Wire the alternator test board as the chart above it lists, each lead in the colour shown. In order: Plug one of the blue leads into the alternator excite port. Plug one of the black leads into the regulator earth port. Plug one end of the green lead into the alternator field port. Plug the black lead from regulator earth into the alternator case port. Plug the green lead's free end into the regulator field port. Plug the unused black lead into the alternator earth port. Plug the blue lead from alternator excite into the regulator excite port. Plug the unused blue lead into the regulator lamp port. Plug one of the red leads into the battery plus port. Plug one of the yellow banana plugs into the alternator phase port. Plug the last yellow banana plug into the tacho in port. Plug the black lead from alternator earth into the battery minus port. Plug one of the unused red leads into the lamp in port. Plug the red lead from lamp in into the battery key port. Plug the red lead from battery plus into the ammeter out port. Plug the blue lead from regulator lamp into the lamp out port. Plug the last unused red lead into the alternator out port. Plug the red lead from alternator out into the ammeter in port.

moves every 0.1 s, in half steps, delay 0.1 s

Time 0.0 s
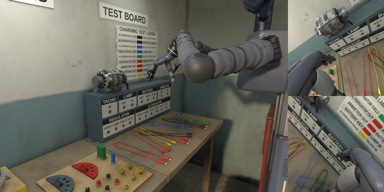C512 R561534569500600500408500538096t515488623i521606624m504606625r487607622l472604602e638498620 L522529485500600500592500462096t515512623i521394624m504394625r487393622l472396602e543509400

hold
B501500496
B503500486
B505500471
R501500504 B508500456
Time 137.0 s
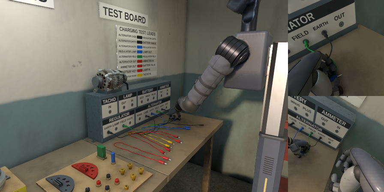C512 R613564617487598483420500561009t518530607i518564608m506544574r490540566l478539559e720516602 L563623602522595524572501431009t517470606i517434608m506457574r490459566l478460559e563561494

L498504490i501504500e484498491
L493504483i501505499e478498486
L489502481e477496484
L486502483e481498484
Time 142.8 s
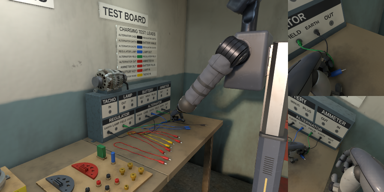C512 R613564617487598483421500561009t518530607i518564608m506544574r490540566l478539559e720516602 L569623597526594521562500421027t516482606i516422607m506457574r490460565l478461560e558561490

Li500503501r500500501
Li500503501
L500496500i500503500
L499490498
L497482495
L494474495e481492494
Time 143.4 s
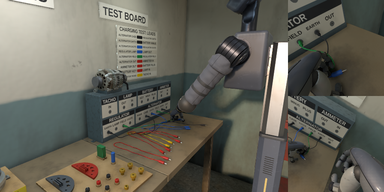C512 R613564617487598483421500561009t518530607i518564608m506544574r490540566l478539559e720516602 L569622597526594521562500421025t516481606i516425608m506457574r490460566l478461560e557561489

L490470492i500501500e478490493
L490470492t501496500i501505500e480492492
L491474494t501488500i501511500
L495480496t500494499i501506498m500500499r500500499l501500499
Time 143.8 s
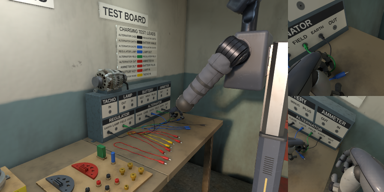C512 R613564617487598483421500561009t518530607i518564608m506544574r490540566l478539559e720516602 L567616596526594521562501421021t517479607i517429608m506457574r490460566l478461560e553559487

L498488497t500501500i500502500m500500501r500501500l501500500
Lt500501500i500502500
Li500503501m500500501
Lt500496500
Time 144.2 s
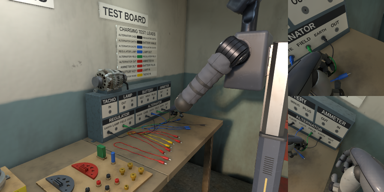C512 R613564617487598483421500561009t518530607i518564608m506544574r490540566l478539559e720516602 L566614595526594521562500421015t517475607i517434608m506457575r490460566l479461560e552559487

Lt500495500r500499500
Lt501496499i501504498m500500499
L498498501t500502500i500499500
L495498503t499511502i499490502
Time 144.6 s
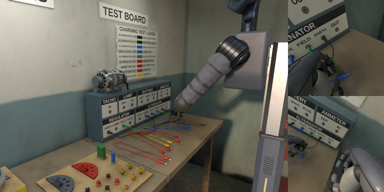C512 R613564617487598483421500561009t518530607i518564608m506544574r490540566l478539559e720516602 L566614595526594521562500421008t517470606i518437607m506457574r490460566l479461560e552559487

L491496504t498515503i497484503
L486494505t498512502i498486502
L482492505
L482494505
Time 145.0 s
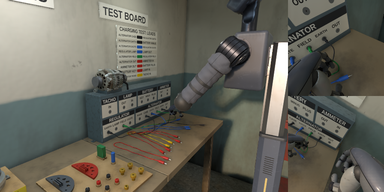C512 R613564617487598483421500561009t518530607i518564608m506544574r490540566l478539559e720516602 L564613596526594521562500421031t515485609i515421610m506457574r490460566l479461560e551558488

L486496505
L492496503
hold
hold
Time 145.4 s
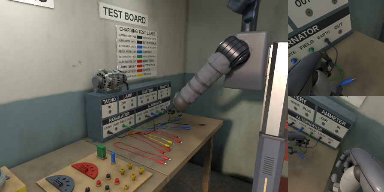C512 R613564617487598483421500561009t518530607i518564608m506544574r490540566l478539559e720516602 L562612597526594521562500421033t515486609i515420610m506457574r490460566l479461560e550557488

hold
L503502500497500500500t501491497i501508497
L506504501496502498500t502488497i502512497
L511508505494506499500t502489498
L515512507493508497500t502491500i501505500
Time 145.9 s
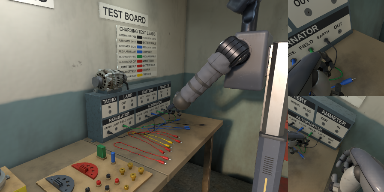C512 R613564617487598483421500561009t518530607i518564608m506544574r490540566l478539559e720516602 L562612597527595518561498421019t516477606i517429608m506457574r490460566l479461560e550557490

L517514507492508499500i501505500
L519518506492508499500t500496500i500505500
L520520508493508497500t499504499i500504499
L516520506493506497500t500494496i502513495m500500498r500500498l500500498
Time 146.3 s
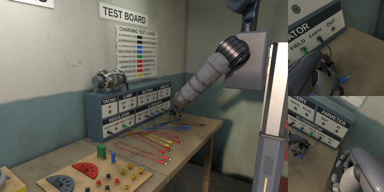C512 R613564617487598483421500561009t518530607i518564608m506544574r490540566l478539559e720516602 L566616599529595511556493417009t518470607i518435608m506457574r490460566l479461560e552555495

L515520504494504499500t500499500i500501500m500500501r500501500l499500500e507492520
L512522504t501492498i501507498m500500499r500500499l500500499e503490518
L509522503t500502502i499494503m500500501r500500501l500500501e502492513
L507520500e504496509
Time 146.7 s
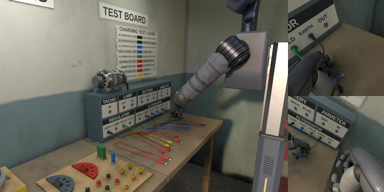C512 R613564617487598483421500561009t518530607i518564608m506544574r490540566l478539559e720516602 L570621600530595507553490416001t518466605i519442606m506457573r490460565l478461559e554554498

L504516499e501496509
L503512500e499494508
L499506498m500499501
L493504493
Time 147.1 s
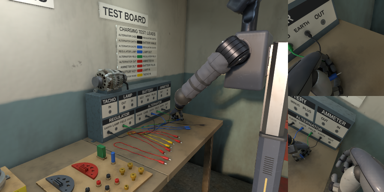C512 R613564617487598483421500561009t518530607i518564608m506544574r490540566l478539559e720516602 L570624600530595508554490416008t517469607i518437607m506457574r490460566l478461560e553553499

L486504490
L484504487
L484504487
L486504490
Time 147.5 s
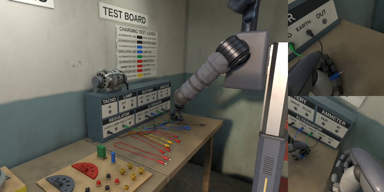C512 R613564617487598483421500561009t518530607i518564608m506544574r490540566l478539559e720516602 L568624598530595508553490416008t517470607i518437607m506456575r490460566l478461560e552553497

L491504494497500500500
Li499498501
hold
Lt500496500i500503501
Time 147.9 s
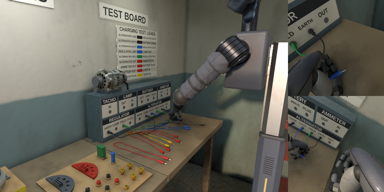C512 R613564617487598483421500561009t518530607i518564608m506544574r490540566l478539559e720516602 L567624598530595507553490416008t517470607i518437607m506456575r490460566l478461560e551553497

Lt500495500i500504501
Li500504501
Li500505500
Lt501498498i501504498m500500499
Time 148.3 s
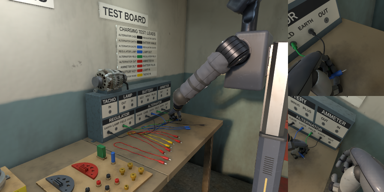C512 R613564617487598483421500561009t518530607i518564608m506544574r490540566l478539559e720516602 L567624598530595507553490416002t517466607i518441608m506456575r490460566l478461560e551553497

Lt502487492i503514492m500500497r500500498l501500498
Lt503477484i505522484r500500497
Lt504474482i506524482m500500497r500500497l501500497
Lm500500497r500500497
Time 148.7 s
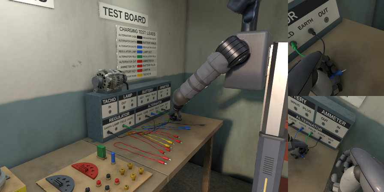C512 R613564617487598483421500561009t518530607i518564608m506544574r490540566l478539559e720516602 L567624597530595507553489416000t518464605i519443607m507456571r490460563l479461557e551553497

Lm500500497r500500497l501500497
L498504497m500500497r500500497
Lt503475482i506525481m500500497r500500497l500500498
Lm500500497r500499497l500500498
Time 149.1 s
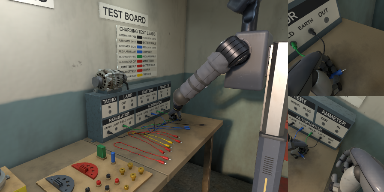C512 R613564617487598483421500561009t518530607i518564608m506544574r490540566l478539559e720516602 L567624597530595507553490416000t518463605i518443607m507456567r490460560l479461554e551553497

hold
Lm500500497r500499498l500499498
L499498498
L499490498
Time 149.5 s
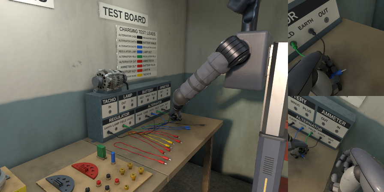C512 R613564617487598483421500561009t518530607i518564608m506544574r490540566l478539559e720516602 L567624597530595507553489416000t518463605i518442607m507456564r490459557l479460552e551553497

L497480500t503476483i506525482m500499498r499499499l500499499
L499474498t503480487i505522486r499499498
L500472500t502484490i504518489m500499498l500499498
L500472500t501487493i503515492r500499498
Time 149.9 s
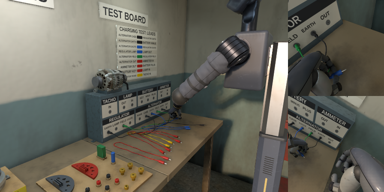C512 R613564617487598483421500561009t518530607i518564608m506544574r490540566l478539559e720516602 L567619597530595507553489416000t518463606i518443608m507455562r490458556l478459551e549552496

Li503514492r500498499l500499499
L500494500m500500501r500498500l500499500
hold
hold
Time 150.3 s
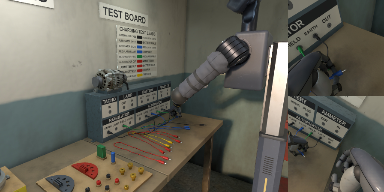C512 R613564617487598483421500561009t518530607i518564608m506544574r490540566l478539559e720516602 L567617597530595507553489416000t518464606i518443609m507455562r490457555l478458550e548551496

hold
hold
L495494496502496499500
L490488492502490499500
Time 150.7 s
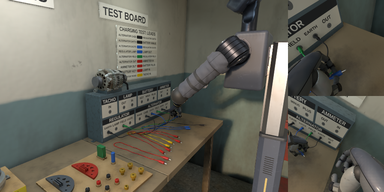C512 R613564617487598483421500561009t518530607i518564608m506544574r490540566l478539559e720516602 L566616597530595507554489417000t518464606i518443609m507455562r490456555l478458550e548551495

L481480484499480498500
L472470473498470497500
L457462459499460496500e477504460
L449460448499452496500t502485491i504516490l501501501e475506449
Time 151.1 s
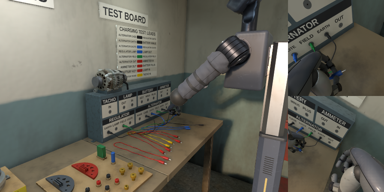C512 R613564617487598483421500561009t518530607i518564608m506544574r490540566l478539559e720516602 L560610592530594513570488430000t518464606i518443609m507455562r490456555l478458550e545553489

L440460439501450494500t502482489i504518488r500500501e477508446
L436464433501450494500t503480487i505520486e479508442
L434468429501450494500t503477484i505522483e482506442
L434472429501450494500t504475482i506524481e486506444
